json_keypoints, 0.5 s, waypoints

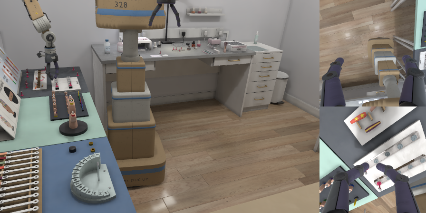R 177 -468 836, 0 0 -100, -89 45 0, 15, tips 0 -16 146, 0 15 147. L 385 136 1187, 0 0 -100, 0 -100 0, 126, tips 0 75 146, 0 -74 147. Base. Camera 1802 -174 1412, -88 19 -43, 19 98 5
{"right": {"points": [177.2, -468.4, 955.9, 192.8, -475.7, 835.9, 161.9, -460.1, 835.9], "thumb": [0.0, -15.9, 145.6], "index": [0.0, 15.3, 146.8]}, "left": {"points": [385.7, 135.4, 1307.1, 385.4, 62.5, 1187.1, 385.5, 208.6, 1187.2], "thumb": [0.0, 74.6, 146.0], "index": [0.0, -74.0, 146.6]}, "base": [0.0, 0.0, 0.000]}

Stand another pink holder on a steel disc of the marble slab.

{"right": {"points": [154.0, -591.6, 941.2, 158.8, -607.6, 821.2, 150.7, -574.9, 821.2], "thumb": [0.0, -15.2, 145.5], "index": [0.0, 15.2, 146.9]}, "left": {"points": [385.7, 135.9, 1307.1, 385.3, 63.0, 1187.0, 385.4, 209.1, 1187.2]}, "base": [0.1, 0.1, 0.001]}
